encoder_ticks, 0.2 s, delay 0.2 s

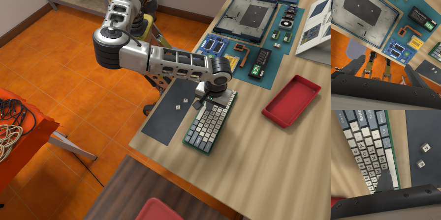R joints -49 105 33 93 -81 73 -61, 399 -472 859, 0 -1 -100, -96 29 0, 0. L joints 118 10 -90 83 -63 98 -105, 403 -13 1090, 0 0 -100, 0 -100 0, 110. Torso joints 353. Base. Camera 363 -791 1424, -20 43 -88, 97 23 -11
1492,3240,2418,3108,1125,2874,1350,0,3394,2164,1027,2989,1333,3168,849,110,353,0,0,2048

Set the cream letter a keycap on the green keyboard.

1633,3076,2415,3218,1018,3024,1229,24,3395,2163,1028,2988,1334,3169,850,110,353,0,0,2048
